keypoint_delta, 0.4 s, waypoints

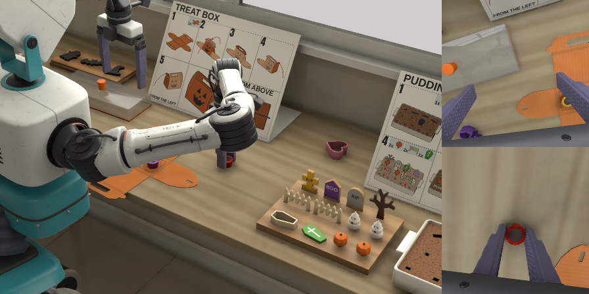R 16 1095 1563, 0 100 0, -61 0 -80, 30. L -264 966 1781, 0 100 0, 76 0 -65, 128. Base. Camera 1111, 0 56 83, 100 0 0

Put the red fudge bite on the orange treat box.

R499476500496500497502500504 L500500500
